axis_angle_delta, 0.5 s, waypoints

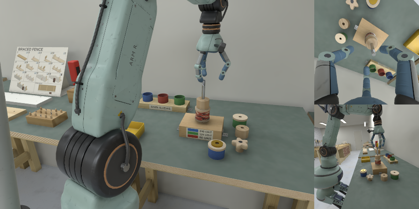R 468 -131 234, 0 0 -100, 0 100 0, 70, tips 0 -43 147, 37 22 146, -37 21 147. Base. Camera -312 -226 458, 86 33 -40, 34 -94 -5

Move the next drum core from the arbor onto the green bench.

position: -1.0 1.7 -6.5; rotation: 0.74 0.67 0.05 0.4; gripper: 7.1; thumb: 0.0 0.0 0.0; index: 0.1 0.0 0.0; middle: -0.1 0.1 0.0
